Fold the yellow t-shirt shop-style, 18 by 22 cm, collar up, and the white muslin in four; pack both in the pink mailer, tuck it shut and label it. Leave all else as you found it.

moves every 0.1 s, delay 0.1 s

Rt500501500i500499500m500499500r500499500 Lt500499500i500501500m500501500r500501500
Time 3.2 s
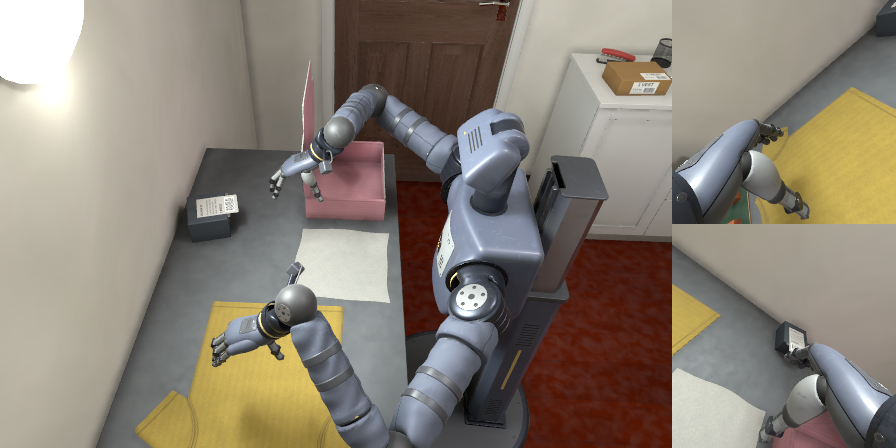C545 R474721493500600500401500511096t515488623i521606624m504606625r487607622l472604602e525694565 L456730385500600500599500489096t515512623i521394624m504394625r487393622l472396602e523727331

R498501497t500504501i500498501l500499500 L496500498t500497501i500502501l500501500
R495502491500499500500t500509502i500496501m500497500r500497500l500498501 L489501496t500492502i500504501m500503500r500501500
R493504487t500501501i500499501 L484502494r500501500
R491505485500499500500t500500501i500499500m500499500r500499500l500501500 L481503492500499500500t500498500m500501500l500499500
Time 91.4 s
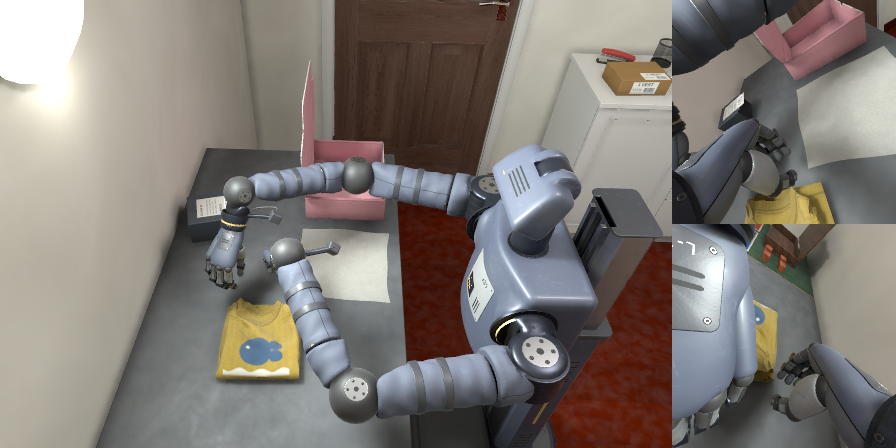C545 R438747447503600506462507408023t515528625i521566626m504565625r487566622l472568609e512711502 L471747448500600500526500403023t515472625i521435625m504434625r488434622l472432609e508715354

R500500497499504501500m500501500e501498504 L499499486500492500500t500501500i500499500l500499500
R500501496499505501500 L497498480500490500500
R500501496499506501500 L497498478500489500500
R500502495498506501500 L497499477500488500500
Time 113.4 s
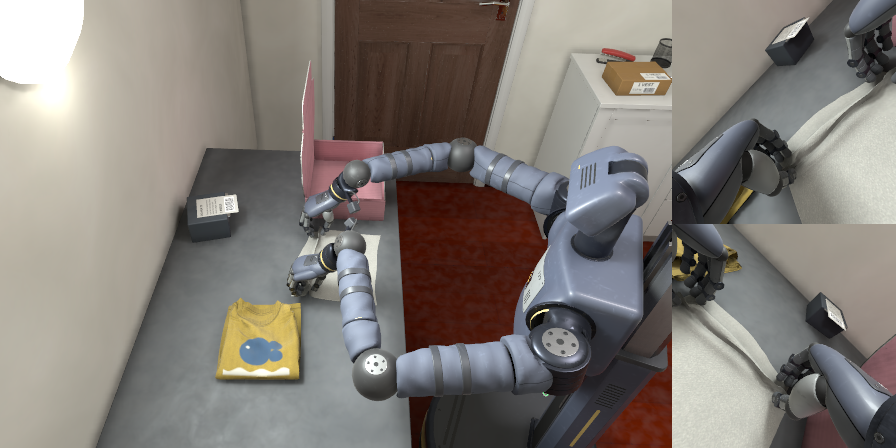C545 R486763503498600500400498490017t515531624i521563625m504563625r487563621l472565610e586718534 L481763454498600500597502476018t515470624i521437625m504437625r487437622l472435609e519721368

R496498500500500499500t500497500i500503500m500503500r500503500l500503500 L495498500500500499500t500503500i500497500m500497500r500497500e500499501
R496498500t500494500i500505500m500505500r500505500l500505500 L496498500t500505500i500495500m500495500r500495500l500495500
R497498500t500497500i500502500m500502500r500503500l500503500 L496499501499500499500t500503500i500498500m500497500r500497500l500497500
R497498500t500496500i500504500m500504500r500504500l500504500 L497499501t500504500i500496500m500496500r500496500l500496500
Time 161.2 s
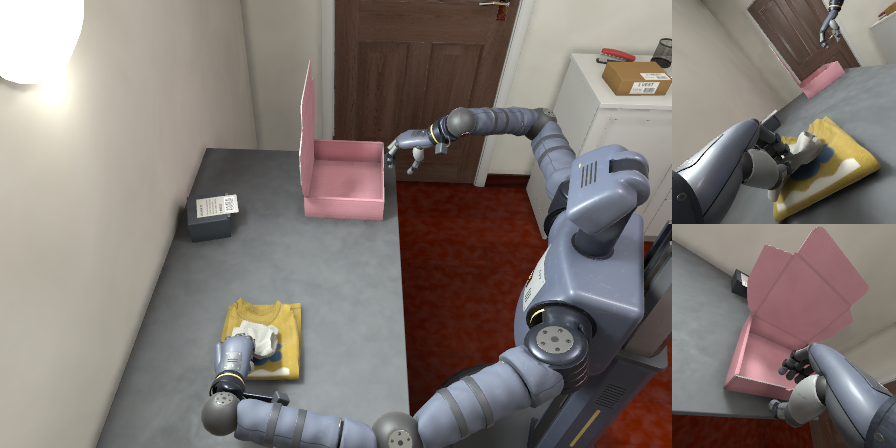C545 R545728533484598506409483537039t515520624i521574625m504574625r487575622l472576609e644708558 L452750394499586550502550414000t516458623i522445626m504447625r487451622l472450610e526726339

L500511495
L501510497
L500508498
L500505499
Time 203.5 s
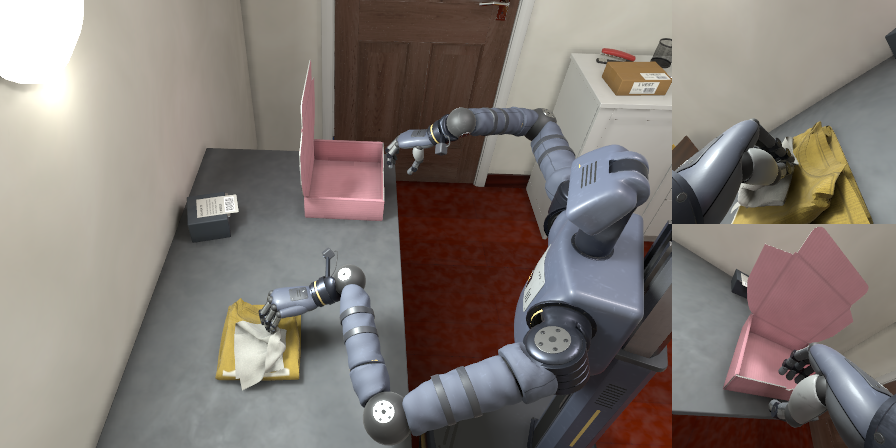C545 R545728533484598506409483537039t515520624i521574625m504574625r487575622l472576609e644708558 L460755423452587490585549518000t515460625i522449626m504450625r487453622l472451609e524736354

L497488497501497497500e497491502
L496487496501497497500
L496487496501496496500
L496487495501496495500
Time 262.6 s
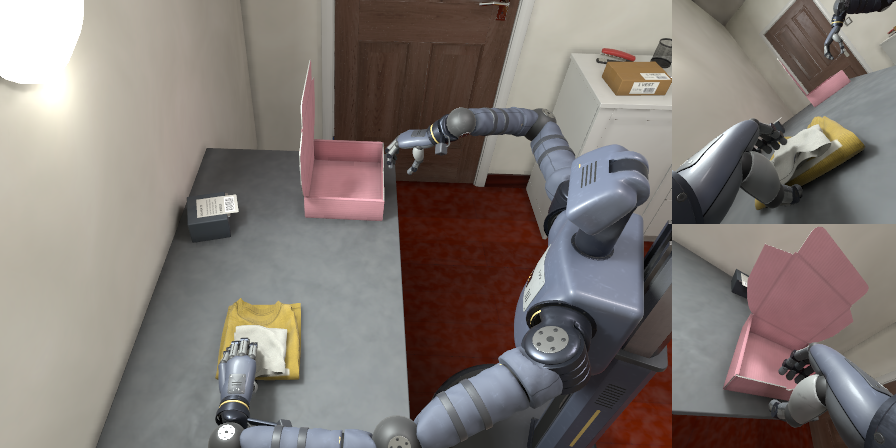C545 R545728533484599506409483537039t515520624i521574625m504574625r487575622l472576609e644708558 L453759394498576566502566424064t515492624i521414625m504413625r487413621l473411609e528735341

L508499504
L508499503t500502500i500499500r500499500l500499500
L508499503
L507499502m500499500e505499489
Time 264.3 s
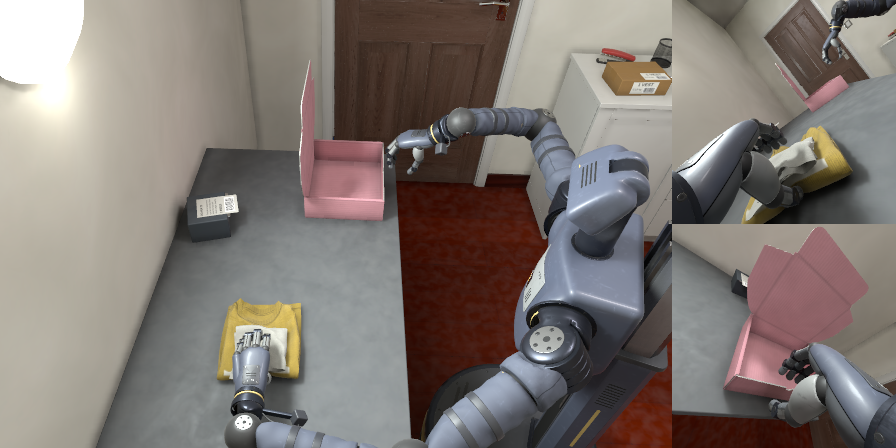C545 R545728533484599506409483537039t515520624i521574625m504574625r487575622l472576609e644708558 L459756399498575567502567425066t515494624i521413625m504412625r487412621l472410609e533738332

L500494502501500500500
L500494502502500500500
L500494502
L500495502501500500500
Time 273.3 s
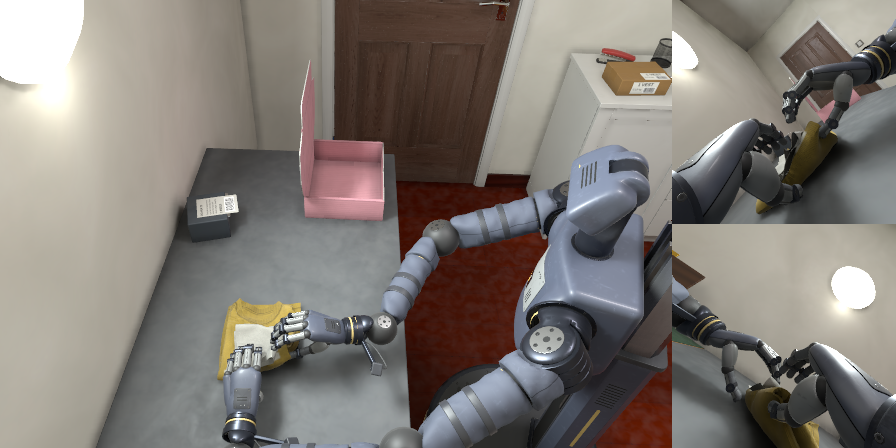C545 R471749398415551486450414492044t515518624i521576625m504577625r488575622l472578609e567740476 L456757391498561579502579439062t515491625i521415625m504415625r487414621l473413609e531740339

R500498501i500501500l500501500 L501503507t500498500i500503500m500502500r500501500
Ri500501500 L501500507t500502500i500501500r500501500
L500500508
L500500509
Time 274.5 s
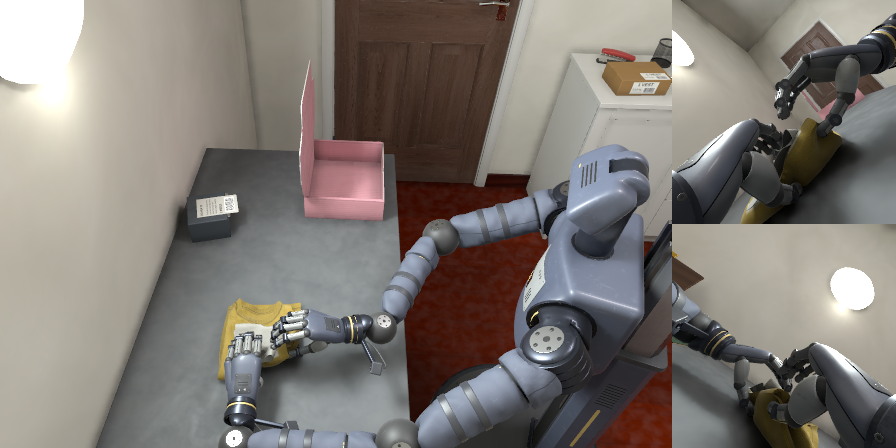C545 R471748398415550486450414492044t515517624i521576625m504577625r488577622l472578609e567740476 L455758401498560580501580440059t515490624i521416625m504416625r487415621l473414609e530742344

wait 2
L500500500
hold
Rt500499500i500501500m500501500r500501500l500501500 Lr500501500
R500502500t500498500i500502500m500502500r500502500l500502500 L500499500
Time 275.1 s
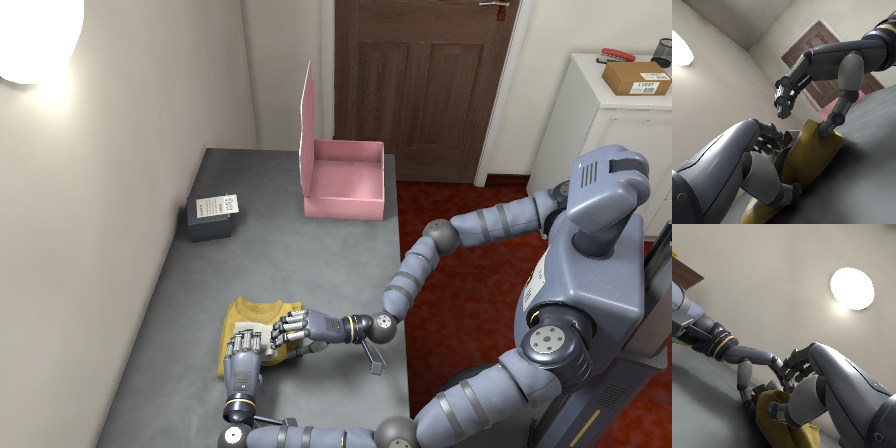C545 R471748398415550486450414492044t515517624i521576625m504577625r488577622l472578609e567740476 L454758402498560580501580440059t515490624i521416625m504416625r487415621l473414609e529742345

R501505498500500498500t500499500i500501500m500501500r500501500l500501500 L500497500i500501500
R501508497500500497500t500496500i500504500m500504500r500504500l500504500 L501496501
R501508497501500497500t500499500i500501500m500501500r500501500l500501500 L501495501t500499500m500501500r500501500l500501500
R501507498501500497500t500494500i500507500m500506500r500506500l500507500 L501496501
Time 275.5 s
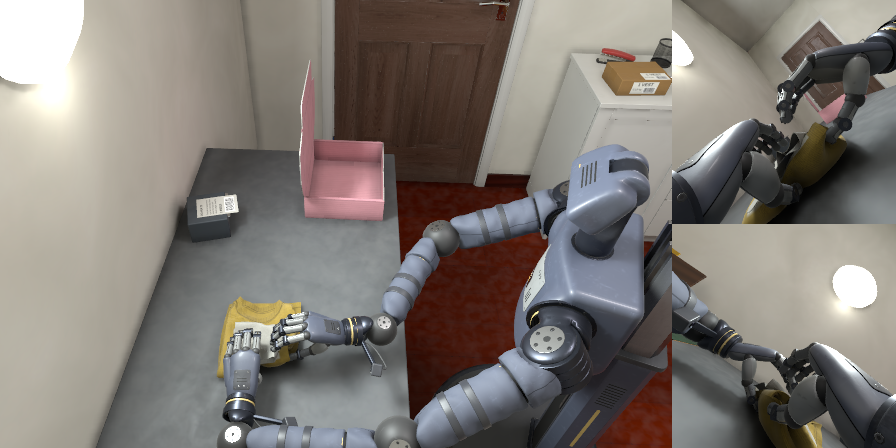C545 R471750398416552486448415492048t515515624i521578625m504579625r488579622l472581609e567741475 L454757402498560580501580440059t515490624i521417625m504416625r487416621l473414609e529742345

R501506498500500498500t500499500i500501500m500501500r500501500l500502500 L500496501
R502506499500500498500t500495500i500505500m500505500r500505500l500505500 L501496501
R504505499500500498500 L501495502i500501500
R507504501 L501496502m500501500
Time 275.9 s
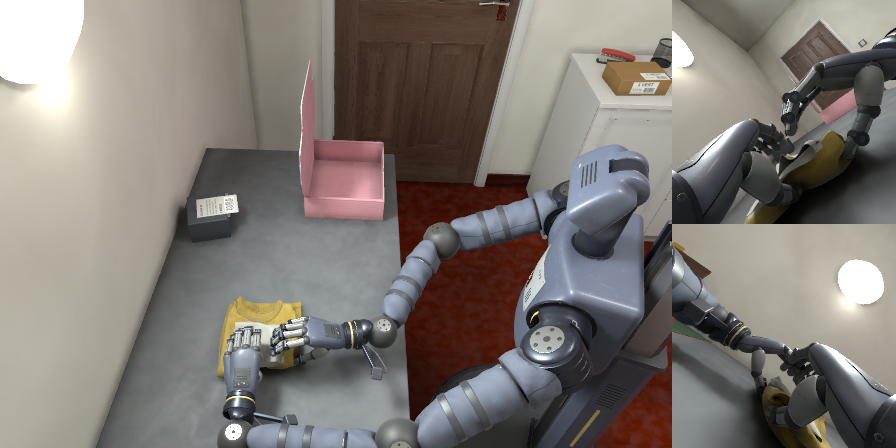C545 R472754397418555486445417491056t515511624i521582625m504582625r487583622l472586610e567742474 L454755403498560580501580440058t515490624i521417625m504417625r487417621l473415609e529742344

R510504502500500499500e500500508 L500496502
R512503502501500498500 L500497501
R512501502t500501500i500499500m500499500r500499500l500499500
R511500502500499498500
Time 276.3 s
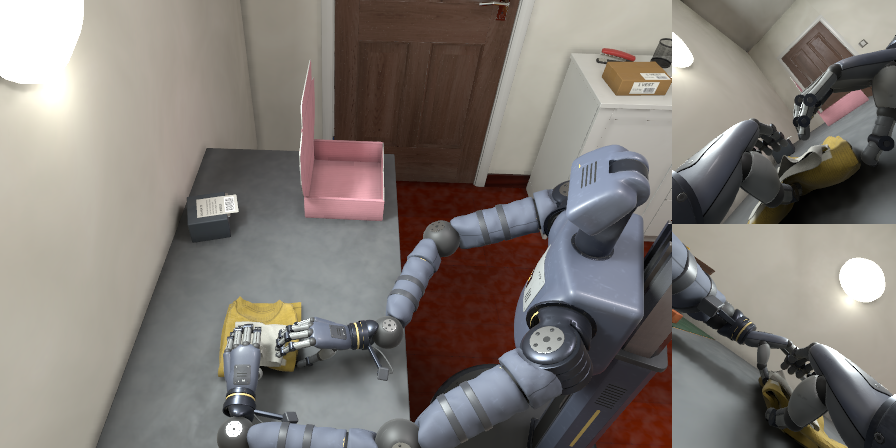C545 R476756397419557487443418491061t515509624i521585625m504585625r487586622l472588610e568742477 L454754403498560580501580440057t515490624i521418625m504418625r487417621l473415609e529742343

R510500504500498498500l500501500
R510500504500498498500t500504500i500498500r500499500l500499500
R510500504501498498500t500501500i500499500m500499500l501499500
R509500503500498498500t500503500i500498500r500498500l501497500
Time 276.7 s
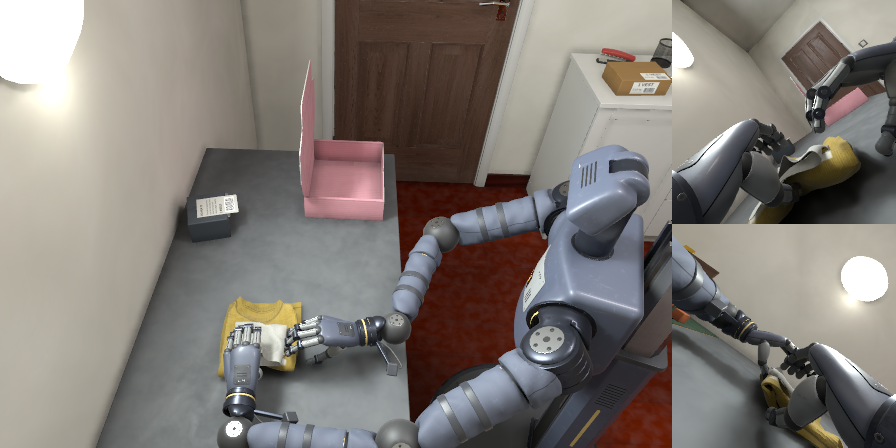C545 R480756399421560485441420489059t515510624i521584625m504584625r487585622l472588610e568743482 L454754403498560580501580440057t515490624i521418625m504418625r487417621l473415609e530742343

R508500504500498498500t500507500i500496500m500497500
R506500503500498499500t500499500i500499500m500498500l500500499
Rt500498500m500499500l500500499
hold
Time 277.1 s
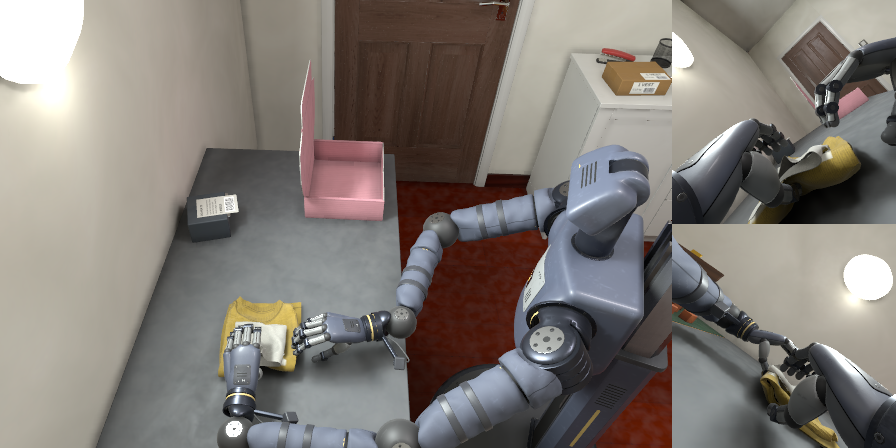C545 R484756400423561483440421487051t515515625i521581625m504582625r488583622l473585609e569743486 L454754403498560580501580440057t515490624i521418625m504418625r487417621l473415609e530742343

hold
hold
hold
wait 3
L501498500503500500500t500498500i500501500m500501500r500502500l500501500
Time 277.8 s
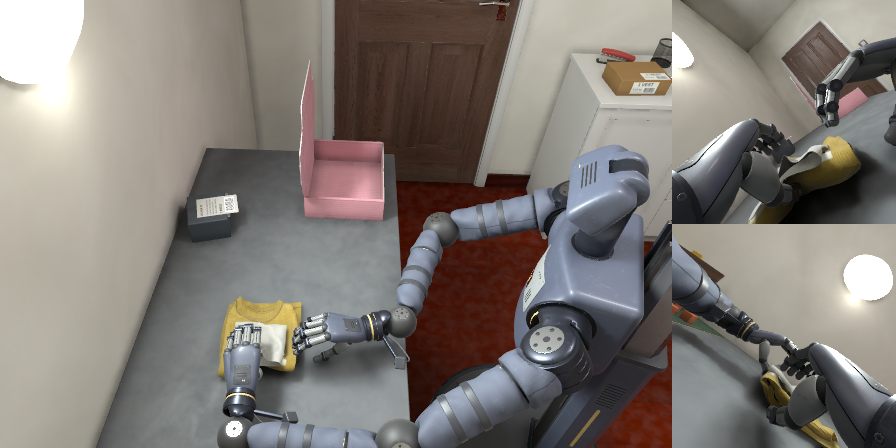C545 R484756400423561483440421487055t515512624i521582625m504582625r488583622l473585609e569743486 L454754403498560580501580440057t515490624i521418625m504418625r487417621l473415609e530742343

L501496499506500500500t500495500i500502500r500507500l500506500
L500496498507500500500t500496500i500503500m500503500r500503500l500503500
L500496499507500501500t500494500i500503500m500501500r500505500l500505500
L500496499506500501500t500497500i500503500m500503500r500501500l500502500
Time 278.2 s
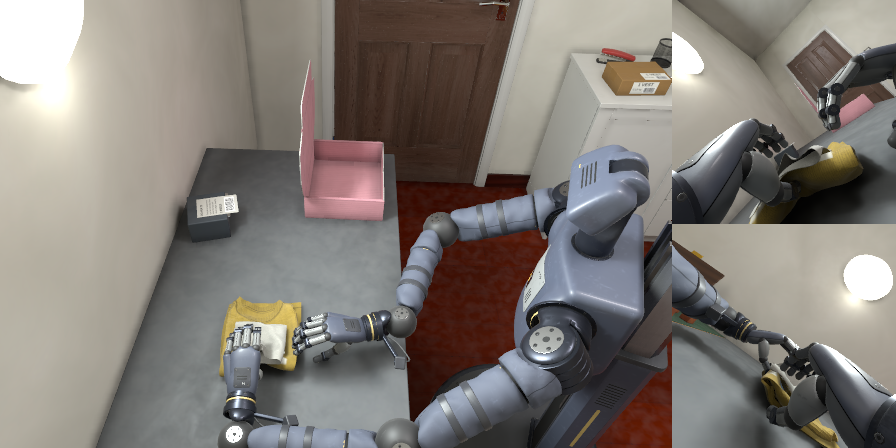C545 R484756400423561483440421487055t515512624i521582625m504582625r488583622l473585609e569743486 L454752403498553585501585447052t515486624i521420625m504420625r487421621l473419609e530743344

L500497499505501500500t500497500m500501500r500504500l500504500
L500497500504500500500t500491499i500505499m500503499r500504500l500503500
L500498501502500500500t500496500i500505500m500505500r500505500l500505500
L501499500501500500500t500496500i500504500r500504500
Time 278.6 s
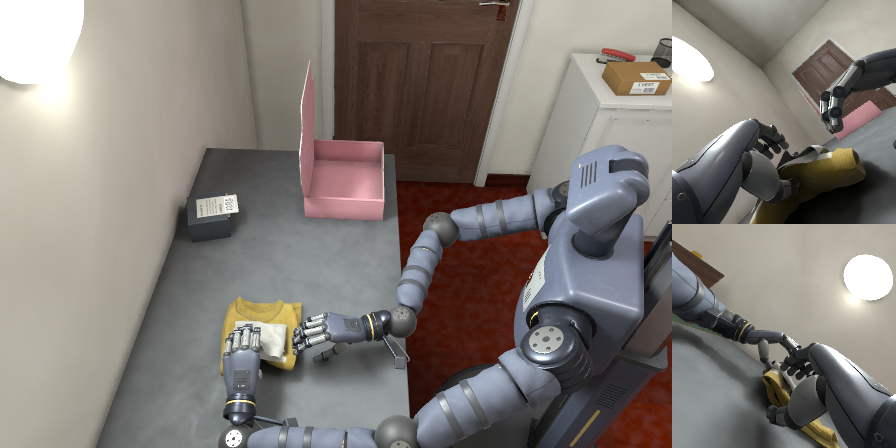C545 R484756400423561483440421487055t515512624i521582625m504582625r488583622l473585609e569743486 L454751403497547588501588453042t515480624i521424625m504422625r487425622l473423609e529744346

L501498501t500498501i500503501m500504501
Lt500501500i500500501m500501500r500502500l500502500
Lt500495500i500503500m500501500r500503500l500503500
Lt500497500i500504500m500504500l500503500
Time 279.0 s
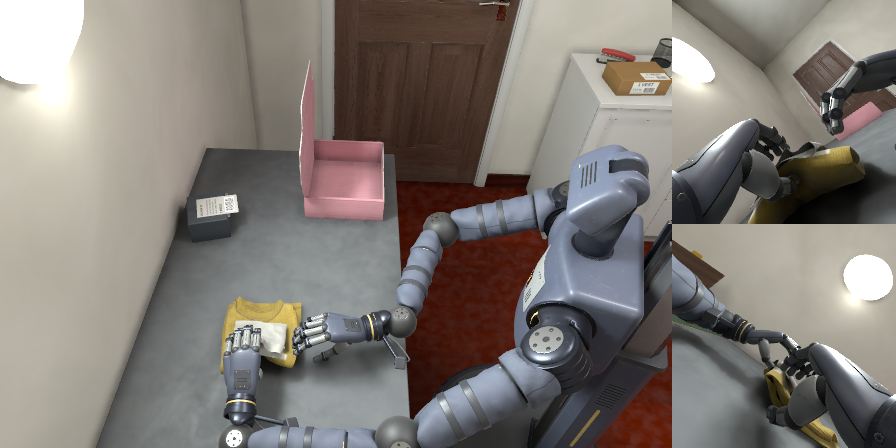C545 R484756400423561483440421487055t515512624i521582625m504582625r488583622l473585609e569743486 L455750403498547588501588453038t515479624i521427626m504426625r487429621l473427609e530744346

Lt500495500i500505499m500505500
Li500503500m500505500
Lt500494498i500504499m500501499r500504500l500504500
L500499500t499497500i500503500m500503500r500503500l500503500
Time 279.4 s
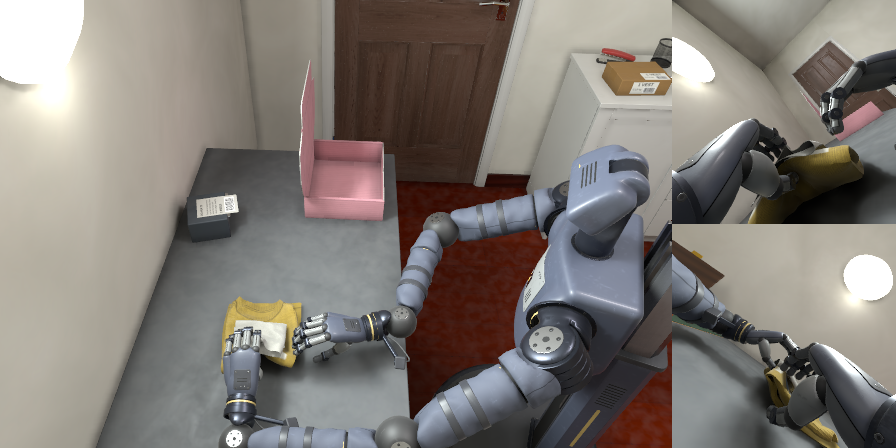C545 R484756400423561483440421487055t515512624i521582625m504582625r488583622l473585609e569743486 L455750403498547588501588453028t516475624i521432625m504431625r487431621l473429609e530744346

Lt500498500i500501500m500501500r500505500l500505500
Lt500492498i500503499m500503499
Lt500499500i500501500m500501500
Lt500493498i500504499m500502499r500502500l500502500
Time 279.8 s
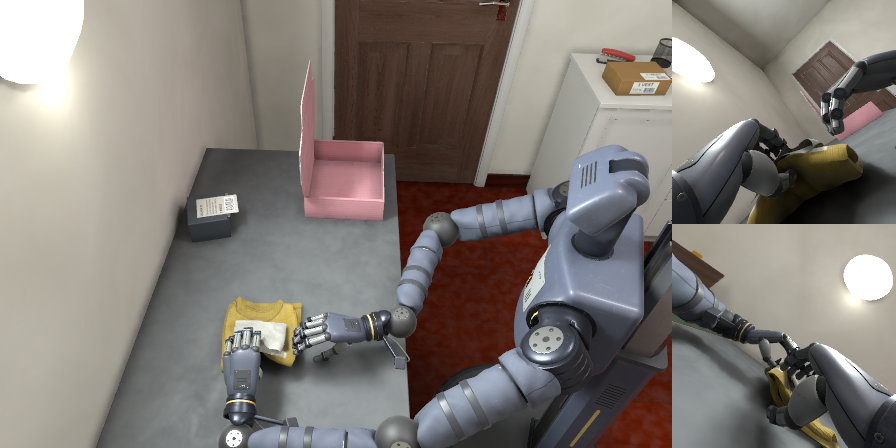C545 R484756400423561483440421487055t515512624i521582625m504582625r488583622l473585609e569743486 L455750403498547588501588453020t515469623i521436625m504434624r487437622l472435609e530744346

Lt500503501i500499501m500501501r500498500l500498500
Lt500498500i500501500r500502500l500501500
Lt500501502i500500501m500501501r500501500
L500500500t500498500i500501500m500501500r500504500l500504500
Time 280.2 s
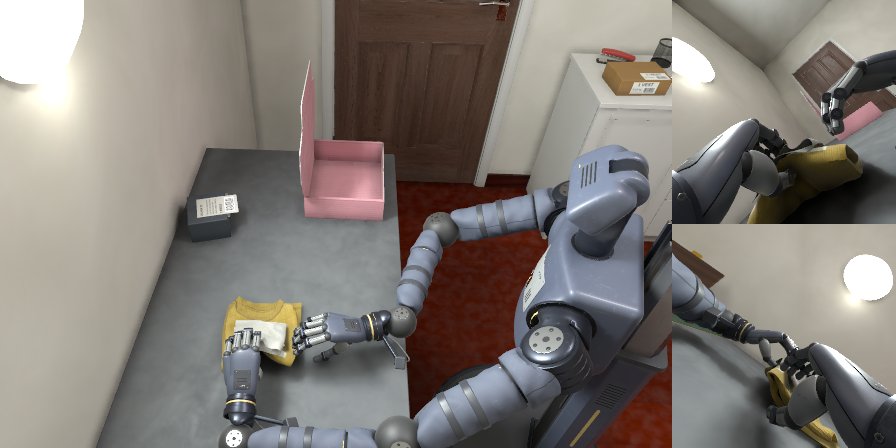C545 R484756400423561483440421487055t515512624i521582625m504582625r488583622l473585609e569743486 L454750403498547588501588453019t515469624i521436625m504435625r487437622l472435609e530744346

Lt501490498i500505499m500503499r500503500l500504500
Lt500497500i500501500m500501500l500502500
Lt500493498i500503499m500502499r500502500l500502500
Lt499503501i500498501m500500501
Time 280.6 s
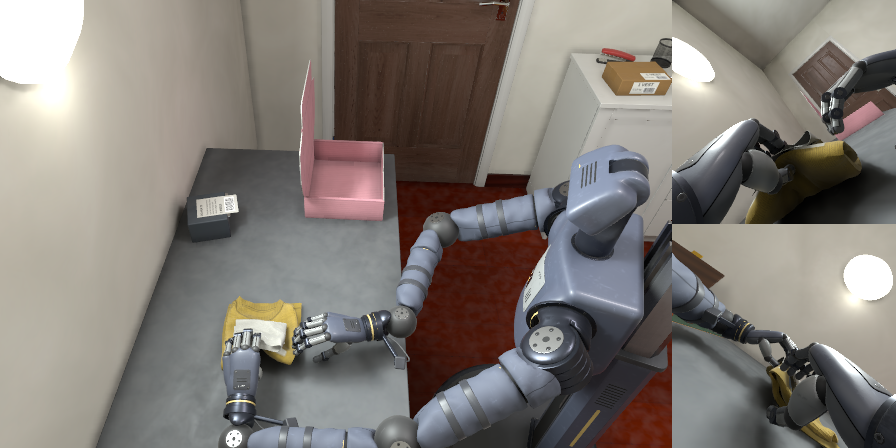C545 R484756400423561483440421487055t515512624i521582625m504582625r488583622l473585609e569743486 L454750403498547588501588453012t516465624i521439625m504437625r487441622l472439609e529744346

Lt500495499i500503500m500502500r500502500
Lt500502501i500501500r500499500l500498500
Lt500497499i500502499r500501500l500501500
Lt501490497i500505498m500503499r500502500l500502500
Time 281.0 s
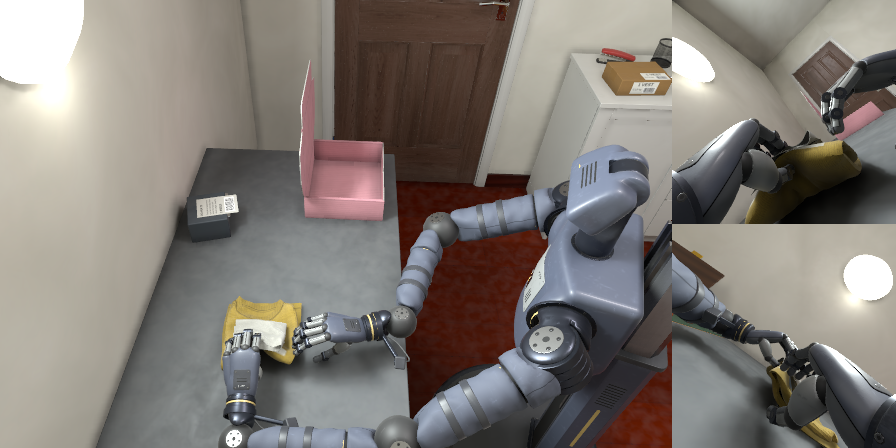C545 R484756400423561483440421487055t515512624i521582625m504582625r488583622l473585609e569743486 L454750403498547588501588453010t515464624i521441625m504438625r487442622l472439609e529744346

Lt500499500i500499500m499500500
L500501500t500495499i500502500m500501500
Lt500504501i500502501m500504500r500503500l500504500
L501501499m500504500r500505500l500505500
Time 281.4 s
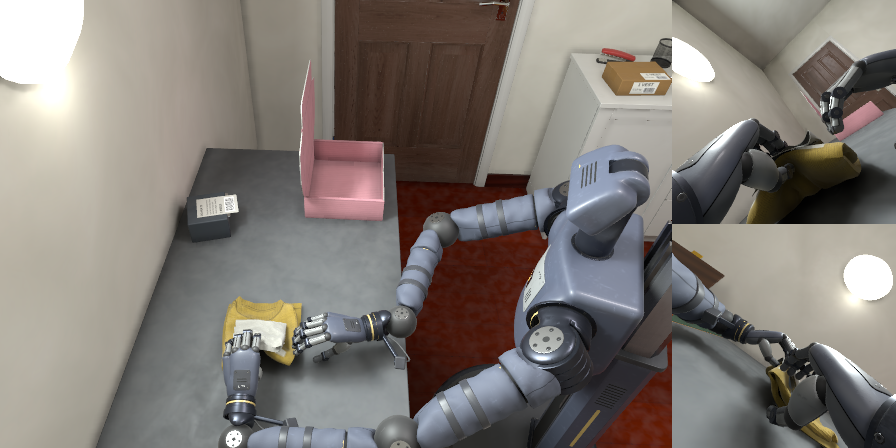C545 R484756400423561483440421487055t515512624i521582625m504582625r488583622l473585609e569743486 L454751403498547588501588453007t515462623i521441625m504439625r487444622l472442609e529744346

Li500504500m500505500r500505500l500505500
Li500505500m500505500r500505500l500506500
Li500505500m500505500r500505500l500505500
Li500505500m500505500
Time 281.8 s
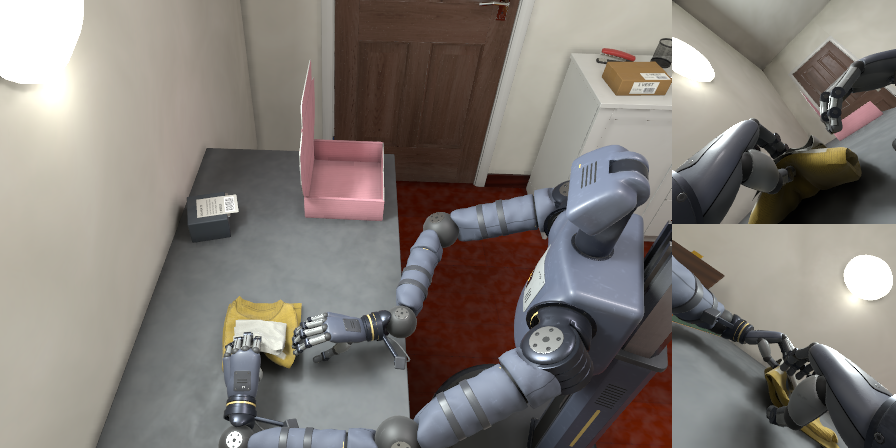C545 R484756400423561483440421487055t515512624i521582625m504582625r488583622l473585609e569743486 L455751402498547588501588453006t515467624i521445626m504445625r487450622l472449610e530744346

Li500506499m500505500
Li500506499m500506500
Lt500495499i499503499m500501499
Lt500487497i499505498m501502498
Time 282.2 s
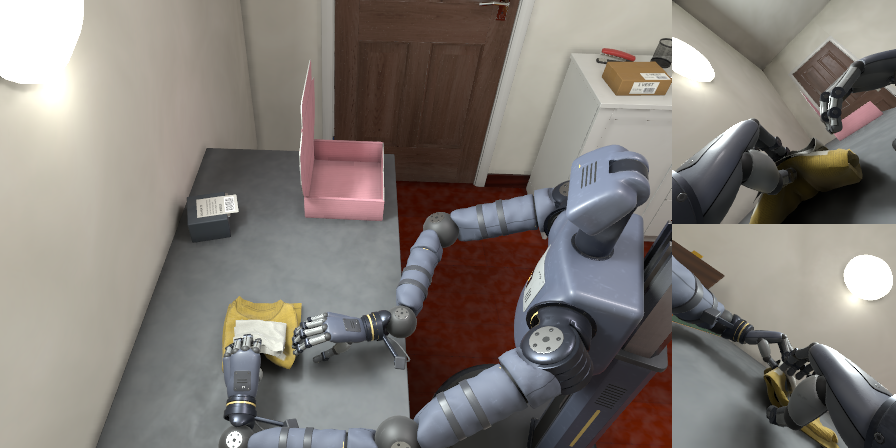C545 R484756400423561483440421487055t515512624i521582625m504582625r488583622l473585609e569743486 L455751402498547588501588453005t515469625i522449626m504450626r487453622l472451609e530744346

Lt501479494i499509496m501504497
Lt502475492i499512495m501507497
hold
R502499501 L500499501
R508496505501500499500 L500492505498500500500i498513495m500508496
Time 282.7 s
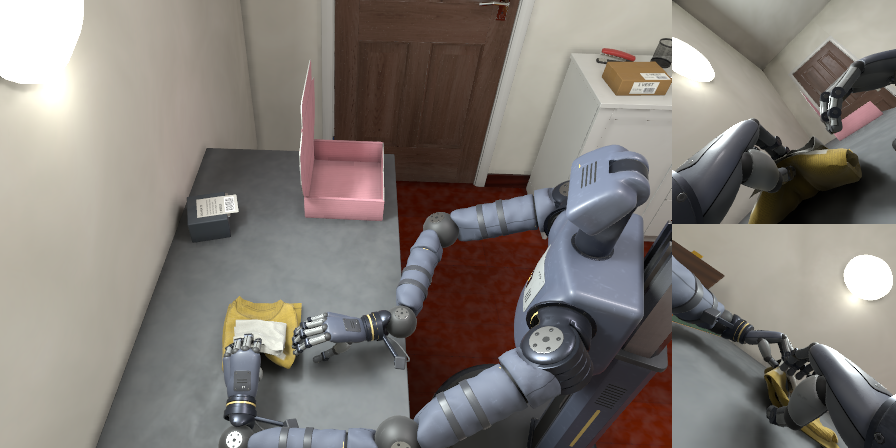C545 R484756400423561483440421487055t515512624i521582625m504582625r488583622l473585609e569743486 L455751402498547588501588453003t515466625i522449626m504448626r487453622l472451609e530744346

R514492510501499498500l500499500 L500485509496500500500t502477491
R517490513500499498500e501493520 L500482512495500500500
R518491514500499498500t500501500i500499500m500499500r500499500 L500481513495500500500i499514494
R518491514501499497500 L500481512494500500500
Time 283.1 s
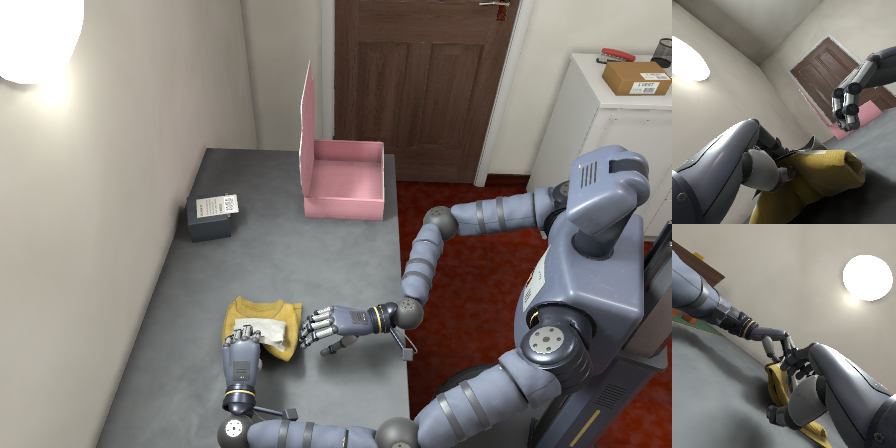C545 R489753403425563482438423486055t515512624i521582625m504582625r488583622l473584609e569742492 L454746406498551586501586449002t515466625i521449626m504448626r487453622l472451609e529743345

R517490514501499497500r500499500 L500480512494500500500
R518490515501499498500 L500479514495500500500i498513495
R518490516501500498500r500499500l500499500e504492520 L501480515495500500500
R517489517500500497500t500501500m500499500e504490520 L501480516494500500500
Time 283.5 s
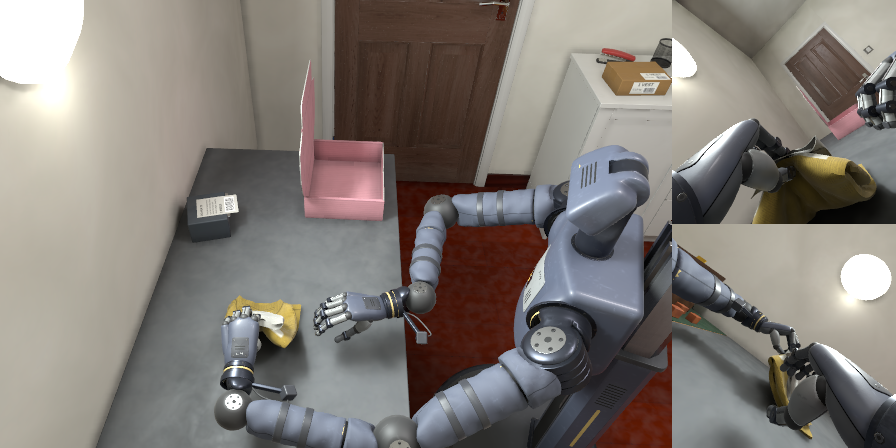C545 R497749410427566482436425484054t515512624i521581625m504581625r488582622l473584609e571740501 L454738411498558581501581442002t515466625i521449626m504448626r487453622l472451609e528739344

R516490518500500497500r500499500e506491521 L500479516493500500500
R516490519501500497500t500505500i500497500m500498500 L500479516493500500500
R516489520501500497500t500501500i500499500m500499500r500499500l500499500 L501479517494500500500t503475491
R515490521501500496500t500505500i500497500m500498500 L501479517495501500500
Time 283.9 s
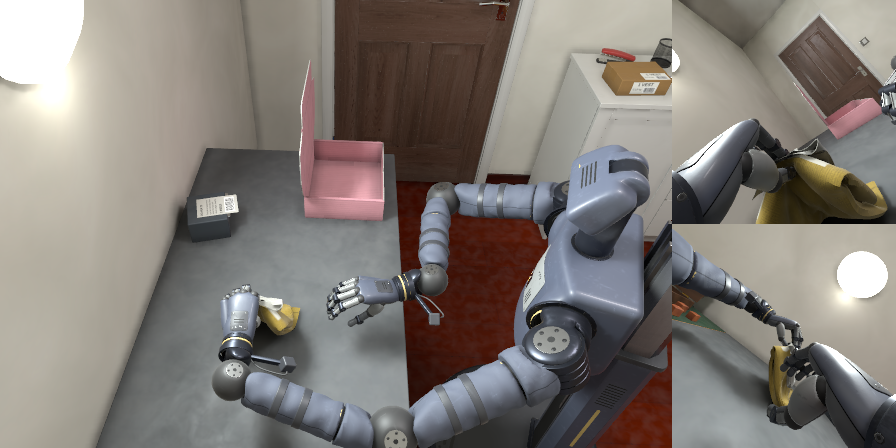C545 R504745418430569483433428484051t515514625i521580625m504580625r488581622l473583609e573736510 L454729418499566575501575434002t515467625i520450625m504449626r487453622l472451609e525733346

R513490520501501496500t500499500i501500500m500499500e507489519 L501479515496501500500
R508493513i500501500m500500499e504491512 L501487510497500500500m501508497
Ri500501500m500501500
hold
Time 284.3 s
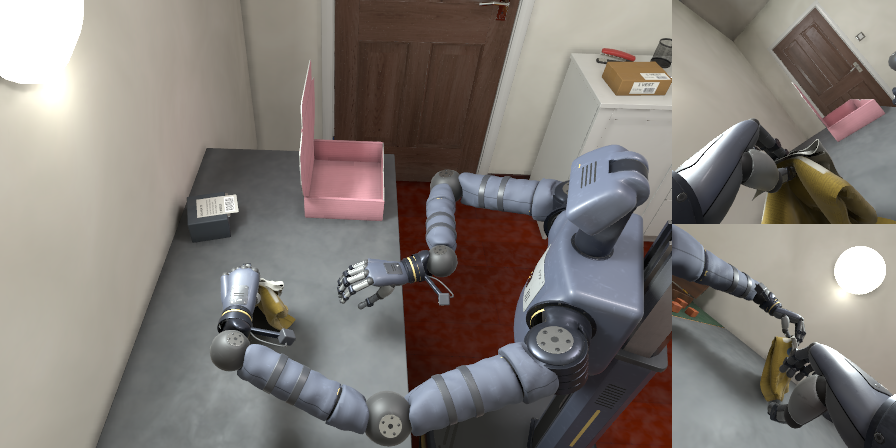C545 R510741426433572484430431483048t515515625i521579625m504579625r488580622l473582609e576732517 L455722424500571571500571429002t515467625i520450625m504449626r487453622l472451609e523727350

Li500513495
hold
R501500500
hold
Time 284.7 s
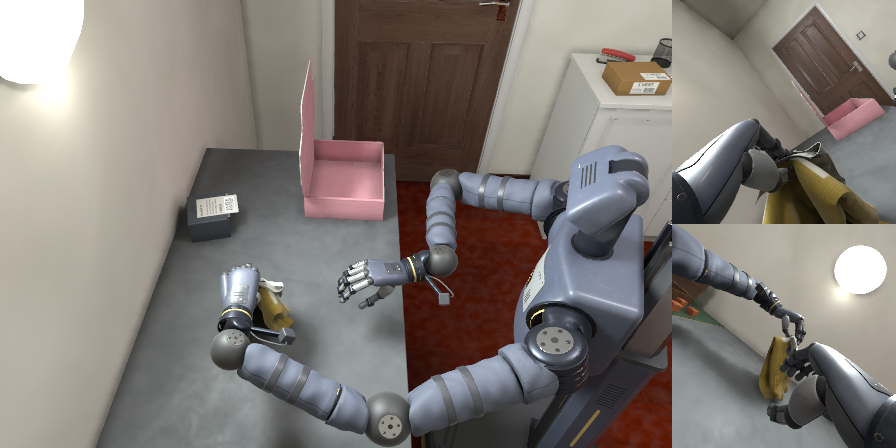C545 R510741426433573484429431483050t515515625i521580625m504580625r488580622l473582609e576732517 L455722424499571571500571429002t515467625i520450625m504449626r487453622l472451609e523727350

hold
hold
hold
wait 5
R505496508500500499500i500499500m500499500r500499500 L501492503497501500500
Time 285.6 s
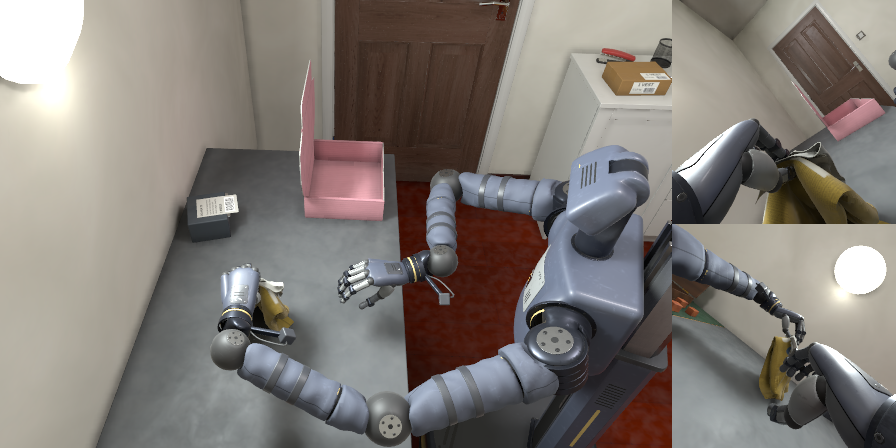C545 R510741426433573484429431483050t515515625i521580625m504580625r488580622l473582609e576732517 L455722424499571571500571429002t515467625i521450625m504449626r487453622l472451609e523728350

R509493516500501498500t500501500l500499500 L501484506494501500500
R512491521501501497500m500499500 L503480508492500500500
R513491521501501497500r500499500e510488518 L504482509492500500500
R513491521501502497500i500499500m500499500e511487519 L504482509492501501500
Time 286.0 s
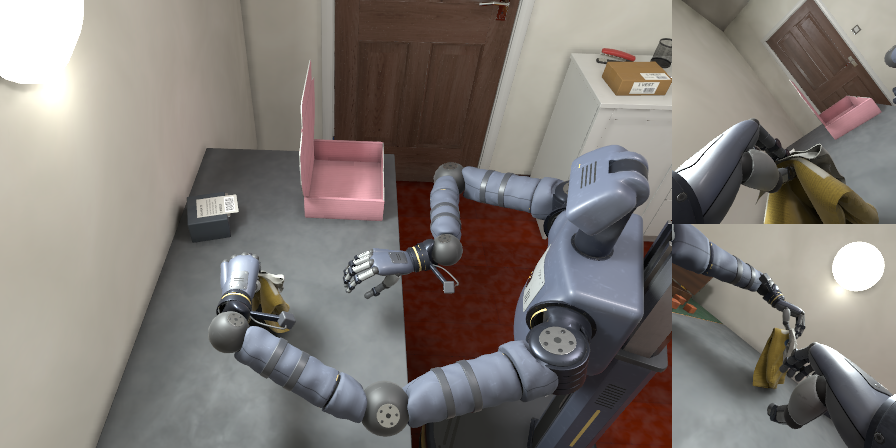C545 R514738433435575485427434483049t515515625i521579625m504579625r488580622l473581609e579730522 L455716427500577564500564423002t515467625i521450625m504449626r487453622l472451609e521722352

R512491522500502497500r500499500l500499500e513489519 L504482510492501501500
R512491523500502497500t500505500i500497500m500498500r500499500 L505482511492501500500
R513491524501502496500t500501500i500499500m500499500r500499500 L506483512492501500500
R514491524501502496500 L507484512492502500500
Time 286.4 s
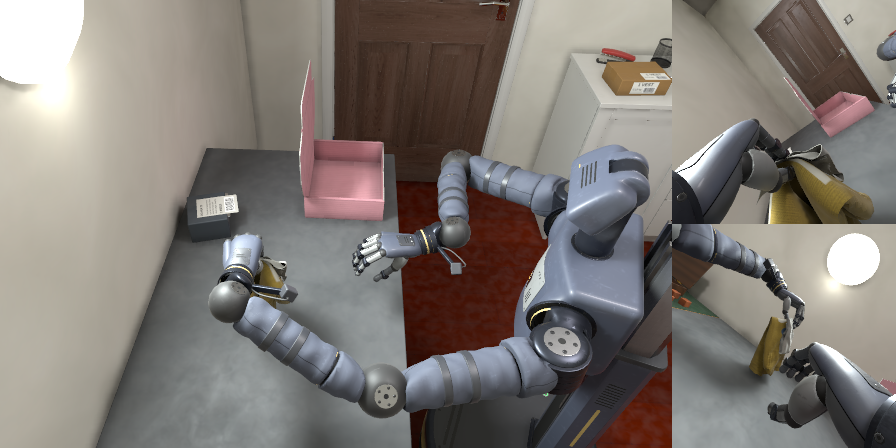C545 R519735443438578487424437485045t515517625i521577625m504578625r488578622l473581609e584725530 L457708431501584554498554416002t515467625i521450625m504450626r487453622l472451609e519714356

R514491524501502497500t500499500m500499500r500499500l500499501 L509485513492502501500
R514491525501502497500e520486520 L512486515492502501500
R513491527500502497500t500501500i500499500r500499500l500499500 L516486516493502500500
R514492527500502497500 L520486516493502500500
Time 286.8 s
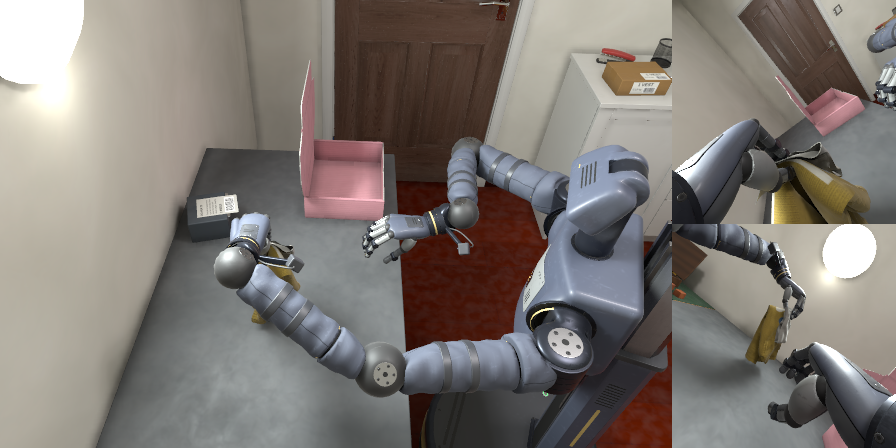C545 R526731454442581490420441487045t515517625i521577625m504577625r488578622l473580610e592720539 L462703437502590544495544410002t515467625i521450625m504450626r487453622l472451609e519706362

R514493527501502497500r500499500l500499500 L524486517492503501500
R513493527501502497500 L527487518492504501500
R513493527500503497500t500501500 L528488518493504501500e502489504
R514493528500503497500 L530489519494503501500
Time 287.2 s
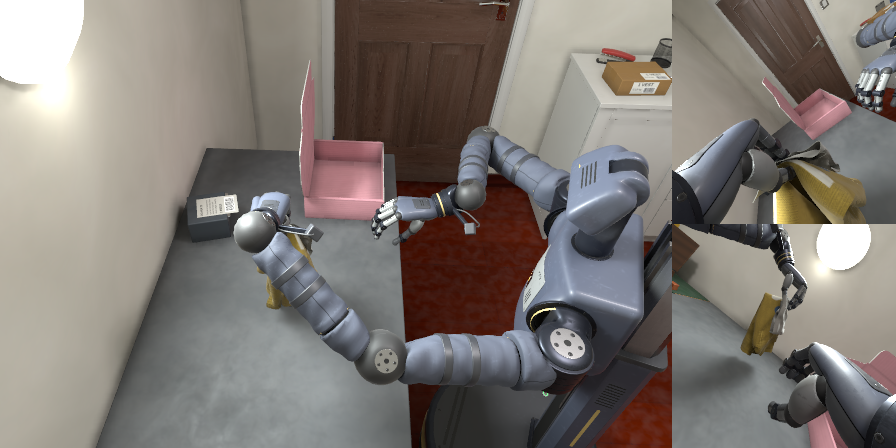C545 R531728466445583493417445489044t515518625i521576625m504576625r488577622l473579609e604717547 L472697444503594533491533406002t515467625i521450625m504450626r487453622l472451609e519701365

R514493528500503497500t500501500r500499500e534488516 L531490518494503500500
R514493528501502497500i500499500m500499500 L531491518494504500500
R513493528501502497500t500501500l500499500 L530492518495504501500
R513494529500503497500 L528493518495504501500
